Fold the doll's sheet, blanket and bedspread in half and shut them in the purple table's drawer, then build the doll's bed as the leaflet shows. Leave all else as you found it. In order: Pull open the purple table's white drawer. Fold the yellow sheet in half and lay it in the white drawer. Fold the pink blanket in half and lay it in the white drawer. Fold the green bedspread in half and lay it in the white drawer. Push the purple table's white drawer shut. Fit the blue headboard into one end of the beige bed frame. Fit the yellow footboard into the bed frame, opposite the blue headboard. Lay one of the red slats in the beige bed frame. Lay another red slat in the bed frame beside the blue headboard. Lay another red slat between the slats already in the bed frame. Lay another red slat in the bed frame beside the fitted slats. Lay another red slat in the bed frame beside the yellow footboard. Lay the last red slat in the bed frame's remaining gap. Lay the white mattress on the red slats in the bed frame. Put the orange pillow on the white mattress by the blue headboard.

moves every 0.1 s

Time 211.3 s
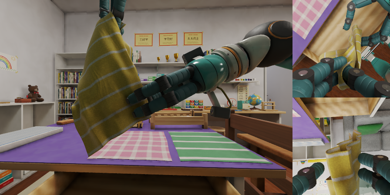C500 R502499305409542503496500400045t500468645i512531646m488531646e623490278 L489462310500600499554500416000t500506645i512499647m488498647e420428296 E503500

hold
Rt500505500i500495500m500495500
hold
Rt500505500
Rt500505500i500495500m500495500
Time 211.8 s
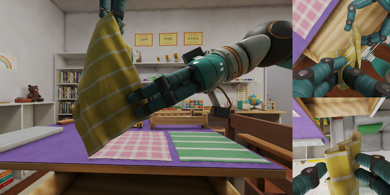C500 R502499305409542503496500400036t500473645i512526646m488526646e623490278 L489462310500600499554500416000t500506645i512499647m488498647e420428296 E503500

Rt500505500i500496500m500495500
Rt500505500i500496500
Rt500505500i500496500m500495500
Rt500505500i500496500m500495500
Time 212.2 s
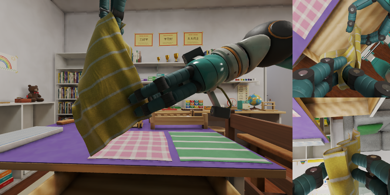C500 R502499305409542503496500400025t500479645i512521646m488521646e623490278 L489462310500600499554500416000t500506645i512499647m488498647e420428296 E503500

Rt500505500i500496500
Rt500505500i500496500m500495500
Rt500505500i500496500m500495500
Rt500505500i500496500
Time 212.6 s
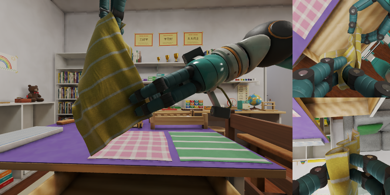C500 R502499305409542503496500400014t500485645i512517646m488515646e623490278 L489462310500600499554500416000t500506645i512499647m488498647e420428296 E503500

Rt500505500i500496500m500495500
Rt500505500i500496500m500495500
Rt500505500i500496500m500495500
Rt500505500i500496500m500495500
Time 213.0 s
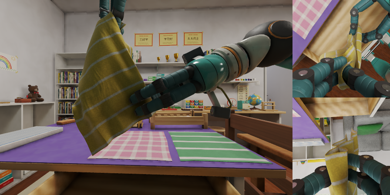C500 R502499305409542503496500400004t500491645i512513646m488510647e623490278 L489462310500600499554500416000t500506645i512499647m488498647e420428296 E503500

Rt500505500i500496500m500495500
Rt500505500i500496500m500495500
Rt500505500i500495500m500495500
Rt500505500i500495500m500494500
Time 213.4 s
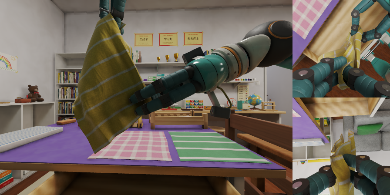C500 R502499305409542503496500400000t500495646i512508647m488507648e623490278 L489462310500600499554500416000t500506645i512499647m488498647e420428296 E503500

Ri500495500m500493499
Rt500502499i500494500
Ri500493499m500496498
Rt500505498i500497499m500495498
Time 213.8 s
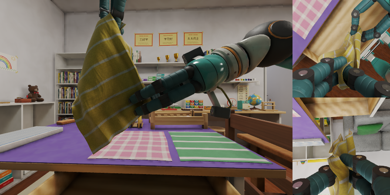C500 R502499305409542503496500400000t500493647i512506648m488506648e623490278 L489462310500600499554500416000t500506645i512499647m488498647e420428296 E503500

Rt500516493i500490495m500487494
Rt500525486i500483491m500480490
Rt500531480i500478487m500475486
hold
Rt500529481
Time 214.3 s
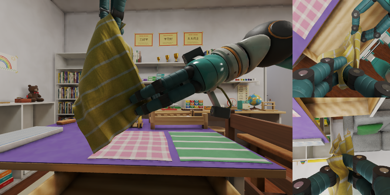C500 R502499305409542503496500400000t500495646i512505647m488506648e623490278 L489462310500600499554500416000t500506645i512499647m488498647e420428296 E503500

hold
hold
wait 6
R501500500 L500501500500498500500
R501500500500500499500 L499502500500496500500
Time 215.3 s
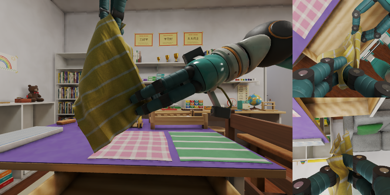C500 R502499305410543503496500400000t500495646i512505647m488506648e624490278 L489463310500600499556500417000t500506645i512499647m488498647e420428296 E503500

R502500500500500498500 L498502500500494500500
R502500501500500497500 L497503500500491500500
R503499501500500497500 L497504500500489500500
R504499501500500496500 L496504500500487500500
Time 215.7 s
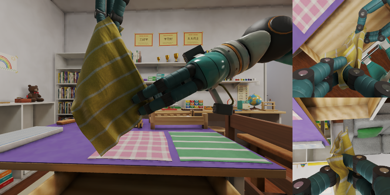C500 R503499305411546504496500400000t500495646i512505647m488506648e624488278 L488464310500600499565500424000t500506645i512499647m488498647e419428295 E503500

R504499501499500495500 L496505500501485500500
R504499501499500494500 L496505500501484500500
R504499501500500494500 L495505500500484500500
R504499501500500494500 L495506500500483500500
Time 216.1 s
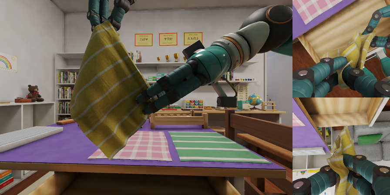C500 R505499306416554503496500400000t500495646i512505647m488506648e623484279 L486466310500600500583500444000t500506645i512499647m488499647e416428294 E503500

R504499501500500494500 L496506500500483500500
R504499501500500494500 L496506500500484500500
R504499501499500494500 L495506500500484500500
R504498501499500494500 L495506500500483500500e493497494
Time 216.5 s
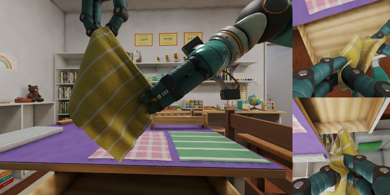C500 R507498306421561503496500400000t500496646i512505647m488506648e622481281 L484469310500600500594500466000t500506645i512499647m488499647e414428293 E503500

R504498501500500493500 L496506500500483500500
R504498500500500493500 L496506500500483500500
R504498500500500493500 L496506500500484500500
R504499501499500493500 L496507500501484500500
